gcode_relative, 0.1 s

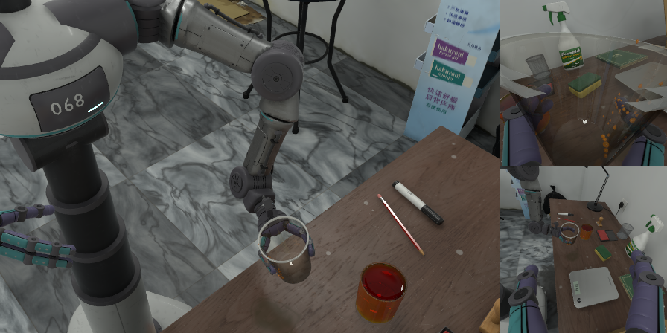R 315 -129 406, 29 84 -46, 95 -19 25, 83, tips 0 -50 96, 8 49 97, -8 49 97. L 380 192 125, 94 -30 -14, -33 -90 -28, 60, tips 0 37 96, 8 -36 98, -8 -34 97. Camera 722 -207 864, -53 47 -71, 66 75 0

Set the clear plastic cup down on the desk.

T2 G91 G1 X-1.3 Y-8.7 Z-3.7 A-2.1 B0.9 C-3.3 S45.3
